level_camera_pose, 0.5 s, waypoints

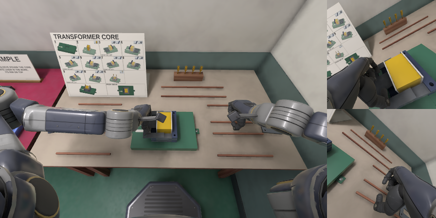R 269 478 277, 0 100 0, 0 0 100, 16, tips 17 25 107, 17 69 107, 7 44 74, -10 40 66, -21 39 59. L -57 514 286, 21 98 -1, 0 -1 -100, 28, tips 16 -17 107, 17 -77 108, 6 -44 72, -10 -41 63, -21 -39 56. Base. Head 0 55. Camera 591, 0 82 57, 100 0 0
R567620319500600500500500600016t500500500i500500500m500500500r500500500l500500500 L486629321521598499500499400028t500500500i500500500m500500500r500500500l500500500 B500500500 E500500

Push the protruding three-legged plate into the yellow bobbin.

R567619319500600500500500600016m500500499 L476631321521598500499500400028t501500500m500500503r500500502l501500502
